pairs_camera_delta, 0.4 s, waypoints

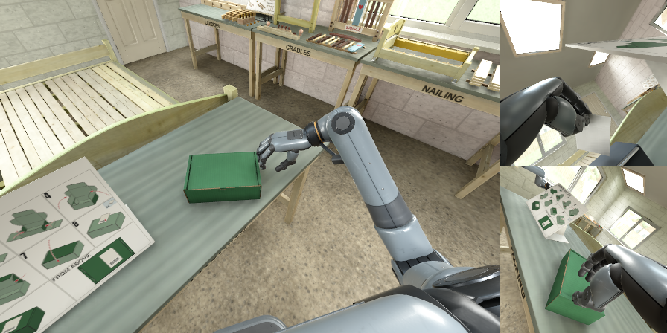R 63 -2 600, -31 61 73, -95 -27 -18, 30, tips 17 24 124, 26 70 125, 6 70 124, -15 71 121. L -743 221 398, -6 -36 93, 3 93 36, 0, tips 16 -44 121, 24 -52 124, 6 -53 123, -13 -47 119. Base. Head -15 48. Camera 1395, 0 -67 -74

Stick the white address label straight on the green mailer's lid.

R: position x=+0 y=+0 z=+0 grip=-1 thumb thumb_x=+0 thumb_y=+0 thumb_z=+0 index index_x=+0 index_y=+0 index_z=+0 middle middle_x=+0 middle_y=+0 middle_z=+0 ring ring_x=+0 ring_y=+1 ring_z=+0 | L: position x=+0 y=-31 z=-34 rotation rx=+0.2 ry=+0.0 rz=+0.1 thumb thumb_x=+4 thumb_y=-21 thumb_z=-10 index index_x=-2 index_y=+17 index_z=-8 middle middle_x=+0 middle_y=+7 middle_z=-4 ring ring_x=-1 ring_y=-1 ring_z=+0 | base forward=+0 left=+0 turn_left=+0.0
